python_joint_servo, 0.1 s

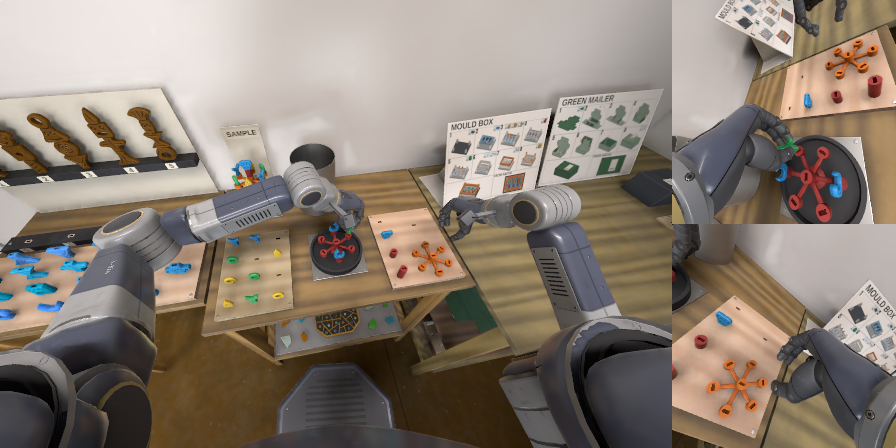R joints 82 51 -70 113 52 -82 6, 452 -328 113, 0 0 -100, 99 13 0, 33, tips 14 23 125, 24 70 126, 7 71 125, -10 40 66, -22 39 60. L joints 19 73 -84 90 61 -60 19, 493 -61 96, 0 0 -100, -61 79 0, 4, tips 15 -38 124, 23 -58 125, 6 -56 125, -10 -42 56, -22 -41 51. Torso joints 639. Base. Head -3 52. Camera 109 -6 594, 62 -3 -79, -5 -100 0
right.servo_j([1.425, 0.887, -1.219, 1.965, 0.914, -1.437, 0.109])
right.gripper.move(0.033)
right.move_thumb(0.014, 0.023, 0.125)
right.move_index(0.024, 0.070, 0.126)
right.move_middle(0.007, 0.071, 0.125)
right.move_ring(-0.010, 0.040, 0.066)
right.move_little(-0.022, 0.039, 0.060)
left.servo_j([0.339, 1.268, -1.466, 1.570, 1.071, -1.051, 0.327])
left.gripper.move(0.004)
left.move_thumb(0.015, -0.038, 0.124)
left.move_index(0.023, -0.058, 0.125)
left.move_middle(0.006, -0.056, 0.125)
left.move_ring(-0.010, -0.042, 0.056)
left.move_little(-0.022, -0.041, 0.051)
torso.move(0.639)
base.move(0.000, 0.000, 0.000)
head.move(-0.052, 0.901)

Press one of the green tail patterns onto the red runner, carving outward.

right.gripper.move(0.032)
right.move_thumb(0.015, 0.023, 0.125)
right.move_index(0.024, 0.071, 0.126)
right.move_middle(0.006, 0.071, 0.125)
left.servo_j([0.341, 1.266, -1.462, 1.555, 1.110, -1.041, 0.257])
left.gripper.move(0.000)
left.move_thumb(0.016, -0.051, 0.120)
left.move_index(0.022, -0.053, 0.123)
left.move_middle(0.005, -0.049, 0.122)
left.move_little(-0.021, -0.041, 0.051)
